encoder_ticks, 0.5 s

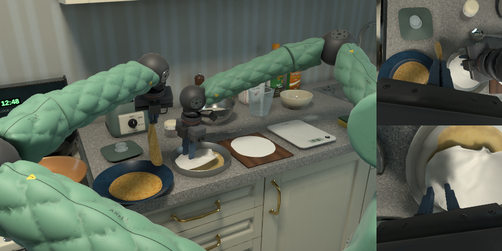R joints -54 145 58 108 -70 68 156, 756 -114 21, 12 4 -99, -99 7 -11, 23. L joints 119 35 -97 106 -85 70 45, 776 9 183, 44 -24 -87, -49 -87 0, 3. Torso joints 471. Base. Camera -18 564 561, 69 -61 -39, -67 -74 -4
1433,3697,2706,3274,1253,2819,3824,23,3407,2442,940,3260,1077,2847,2554,3,471,0,0,2048

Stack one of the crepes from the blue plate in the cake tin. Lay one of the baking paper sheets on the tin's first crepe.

1416,3704,2720,3236,1321,2866,3782,13,3408,2442,941,3260,1078,2848,2555,4,470,0,0,2048
